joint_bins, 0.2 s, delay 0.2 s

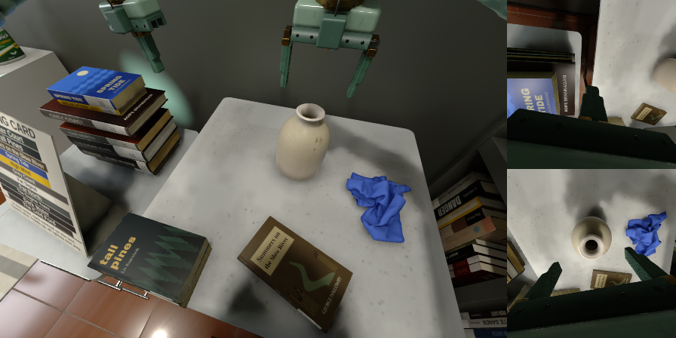R joints 123 12 -84 70 147 -129 115, 595 -50 986, 1 0 -100, -15 -99 0, 110. L joints 123 34 -94 52 150 -125 48, 664 299 963, -4 -15 -99, -27 -95 16, 0. Torso joints 163. Base. Head 9 52. Camera 226 11 1187, 61 9 -78, 15 -99 0

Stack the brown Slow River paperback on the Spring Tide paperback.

127 128 128 127 128 128 127 255 128 127 128 126 128 128 127 0 128 122 142 125 128 128
